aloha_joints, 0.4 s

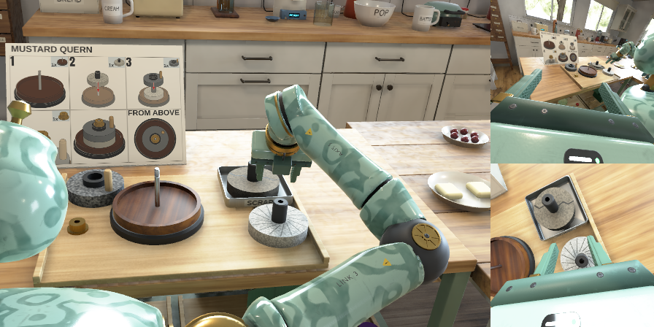R joints 142 73 -95 104 -131 107 7, 601 -431 982, 52 -11 -85, -20 -98 0, 56. L joints 91 66 57 143 -96 133 3, 242 293 1133, 83 -55 -7, -55 -83 -4, 110. Torso joints 112. Base. Camera -244 -167 1457, 87 -20 -46, -20 -98 6
[1.594, 1.160, 0.993, 2.498, -1.682, 2.322, 0.053, 1.00, 2.484, 1.269, -1.652, 1.812, -2.286, 1.865, 0.131, 0.51, 0.112, 0.000, 0.000, 0.000]

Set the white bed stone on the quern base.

[1.594, 1.161, 0.993, 2.497, -1.683, 2.323, 0.053, 1.00, 2.513, 1.351, -1.645, 1.921, -2.309, 1.943, 0.134, 0.51, 0.112, 0.000, 0.000, 0.000]
